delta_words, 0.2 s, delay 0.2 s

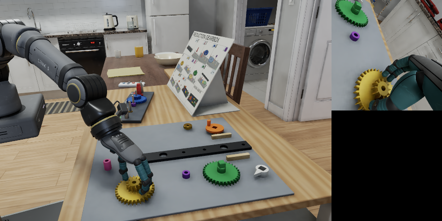R -81 333 408, 0 100 0, 75 0 -67, 47, tips 12 10 105, 20 69 105, 5 69 105. Base. Camera 363, -2 39 92, 100 4 0

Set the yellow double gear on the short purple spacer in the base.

R right 0 close 15t500508500i500492500m500492500
